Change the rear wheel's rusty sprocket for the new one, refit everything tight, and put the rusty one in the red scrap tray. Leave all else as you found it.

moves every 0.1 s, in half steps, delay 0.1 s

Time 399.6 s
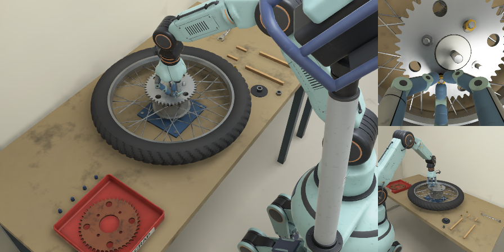C549 R484734493499600510600500507009t500488646i512506646m490506646e551629451

R500482500500492500500t500497500i503502500m497501500
R500484500499452496500t500497500m497501500
R502494500501408490500t500496500
R500500502502388488500m498501500
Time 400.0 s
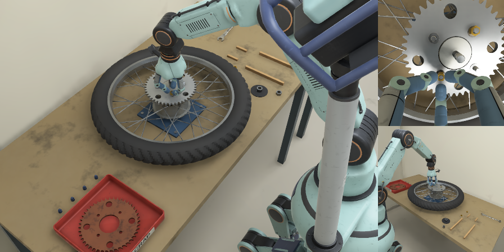C549 R484732493499600509595498532014t500485646i514507646m487507646e552628450

R500500500500386488500m498501500
R500500500500386488500t500499500i501501500
R500500500501386490500m499501501
R500502500501388490500
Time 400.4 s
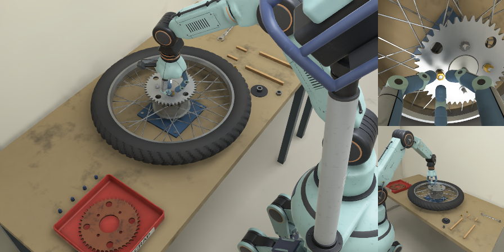C549 R484732493499600510537492593018t500483646i515508646m485508646e552628450

R500500500502386488500
R500500500502386488500
R500500500500386488500
R500500500500386488500
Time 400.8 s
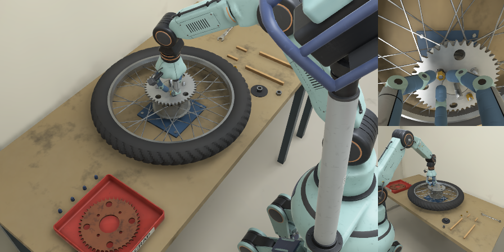C549 R484732493499600510452491587019t500483646i515509646m485509647e552628450

R500500500502386488500
R500500500502384488500
R500500500500384488500
R500500500500386488500
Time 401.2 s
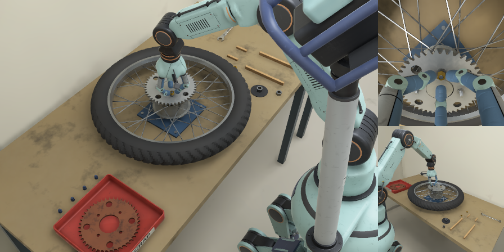C549 R484732493499600510402497519019t500483646i515509646m485509647e552628450

R500500500500388488500
R500500500502384488500
R500500500503384490500
R500500500500386488500
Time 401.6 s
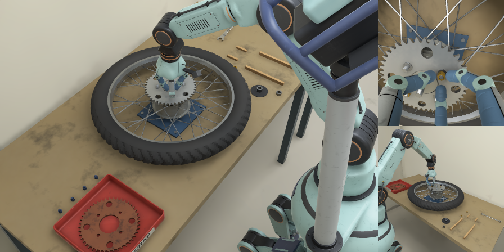C549 R484732493499600510422505438019t500483646i515509646m485509647e552628450

R500500500500386488500
R498500500502386488500
R500500500503384490500
R500500500500384488500
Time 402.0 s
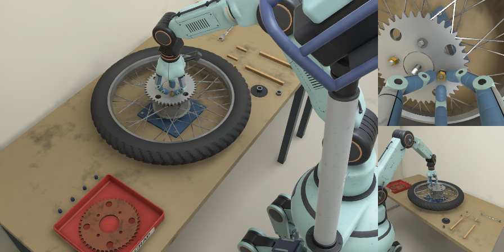C549 R484732493499600510498510400019t500483646i515509646m485509647e552628450

R500502502501396490500
R500510500501434494500
R502516500
R500514500
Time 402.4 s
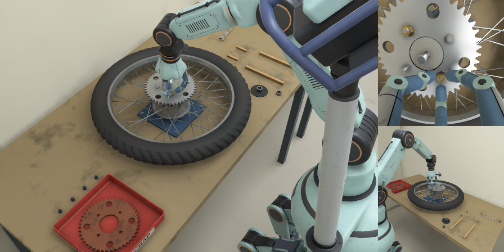C549 R484733493499600509556509418019t500483646i515509646m485509647e552629451

R500508500500500500500
hold
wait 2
Rt500504501i497498501m505497500
hold
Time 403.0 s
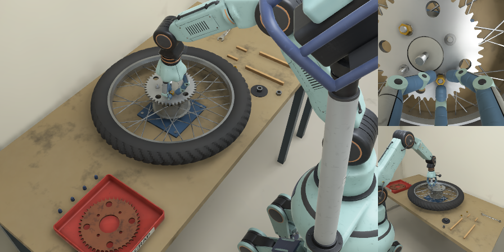C549 R484735493499600509556509418019t500483646i515509646m485509647e551629451

Rt500505500i496498500m505497500
Rt500504500i495497500m505497500
Rt500501499i495497499m501499499
Rt500502499i499499499m503498498
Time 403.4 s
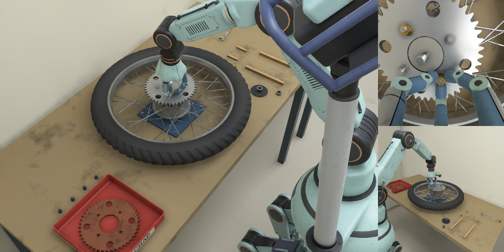C549 R484735493499600509556509418010t500486648i512506647m489506648e551629451

Rt500506497i495497497m507496496
Rt500508497i493497496m509495496
R500500500500526502500
R500500500499572508500
R500500500499604510500
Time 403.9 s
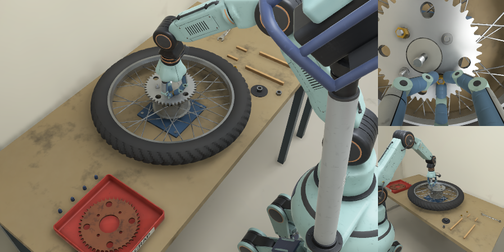C549 R484735493499600510543509410009t500487647i511506647m490506647e551629451

R500500500499614510500i493496496m508494495
R500502500498614512500t500507496i492496495m509493494
R500502500498614512500t500508496i491495495m510493494
R502500500500616512500t500509496
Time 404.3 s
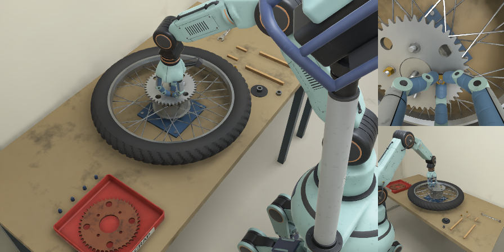C549 R484735493498600509460508409008t500487647i511506646m490506647e551629451

R500500500500614512500
R500500500498614512500t500508496
R500500500498614512500
R500500500497614510500
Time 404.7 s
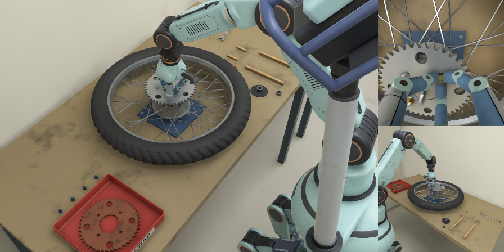C549 R484735493498600510404501472008t500488647i511506646m490506647e551629451

R500500498498614512500
R500500500500614512500
R500500500500614512500
R500500498498614512500m511492493
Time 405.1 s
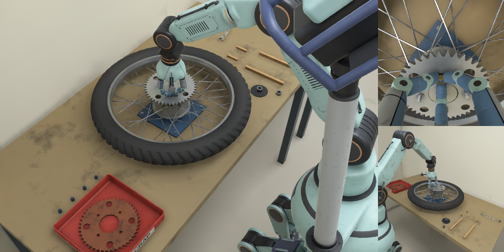C549 R484735493499600510417494555008t500488646i511506646m490507647e551629451

R500500500498614512500
R500500500500616512500
R500500500500614512500
R500500500498614512500
